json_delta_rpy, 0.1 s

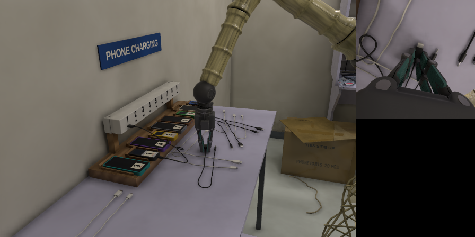R 729 -233 823, 0 0 -100, -98 20 0, 15. Base. Camera 901 799 1356, -6 -93 -36, -100 8 -5

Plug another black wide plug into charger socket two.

{"arm": {"position": {"x": 4.7, "y": 0.1, "z": 19.0}, "rotation": {"roll": 0.0, "pitch": 0.0, "yaw": 3.5}, "grip": 0.00}}
